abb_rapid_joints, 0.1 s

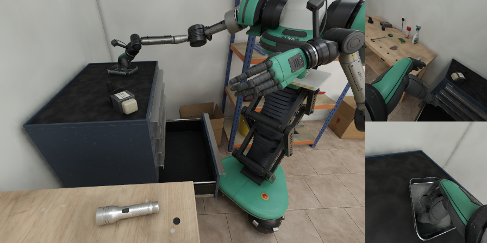R joints 35 58 -13 53 21 -66 86, 486 -737 965, 33 -4 -94, -12 -99 0, 21, tips 19 21 107, 17 70 108, 6 44 67, -10 41 60, -21 40 54. L joints 25 26 -16 131 39 -73 74, 471 45 1175, 18 -83 -53, -98 -20 -2, 96, tips 15 12 123, 21 -106 124, 4 -106 125, -13 -107 122, -28 -104 102. Torso joints 347. Camera 898 284 1373, -52 -61 -60, -75 66 -2
T_ROB_R: MoveAbsJ [34.7,58.0,-12.7,53.3,21.5,-65.6,86.0], vmax, fine, tool0;
T_ROB_R: g_MoveTo 21.2;
T_ROB_R: Set_thumb [19.1,20.9,107.0];
T_ROB_R: Set_index [16.7,70.2,108.2];
T_ROB_R: Set_middle [6.0,43.9,67.2];
T_ROB_R: Set_ring [-10.3,41.3,59.8];
T_ROB_R: Set_little [-21.4,40.4,54.4];
T_ROB_L: MoveAbsJ [24.6,25.7,-15.6,130.8,39.3,-72.8,74.1], vmax, fine, tool0;
T_ROB_L: g_MoveTo 96.0;
T_ROB_L: Set_thumb [15.0,11.9,123.1];
T_ROB_L: Set_index [21.1,-105.6,124.2];
T_ROB_L: Set_middle [4.0,-106.2,125.3];
T_ROB_L: Set_ring [-12.6,-106.9,121.5];
T_ROB_L: Set_little [-28.1,-104.4,102.2];
Set_torso [346.8];

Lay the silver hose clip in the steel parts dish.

T_ROB_R: MoveAbsJ [35.2,57.9,-12.8,53.1,21.6,-66.1,85.5], vmax, fine, tool0;
T_ROB_R: g_MoveTo 20.0;
T_ROB_R: Set_middle [6.0,43.9,66.8];
T_ROB_R: Set_ring [-10.5,41.2,59.7];
T_ROB_R: Set_little [-20.9,40.4,54.1];
T_ROB_L: MoveAbsJ [24.7,25.7,-15.7,130.8,39.3,-72.8,74.1], vmax, fine, tool0;
